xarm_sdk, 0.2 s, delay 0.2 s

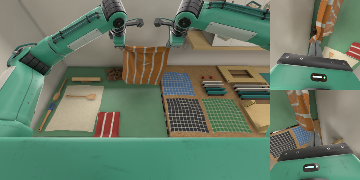R 642 -180 1188, 49 0 -87, 87 -1 49, 2. L 642 68 1186, 48 0 -87, -87 0 -48, 3. Base. Head 0 55. Camera 129 -1 1506, 57 0 -82, 0 -100 0
right.set_servo_cartesian([641.5, -180.4, 1188.5, 150.3, -0.1, 89.3])
right.set_gripper_position(18)
left.set_servo_cartesian([642.1, 68.3, 1185.8, -151.0, 0.0, -90.1])
left.set_gripper_position(20)
base.move(0.0, 0.0, 0.0)
head.move(0.0, 55.1)

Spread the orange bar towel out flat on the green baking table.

right.set_servo_cartesian([641.6, -180.3, 1188.5, 150.3, -0.1, 89.3])
right.set_gripper_position(27)
left.set_servo_cartesian([642.1, 68.4, 1185.8, -151.0, 0.0, -90.1])
left.set_gripper_position(30)
base.move(0.2, 0.0, 0.0)
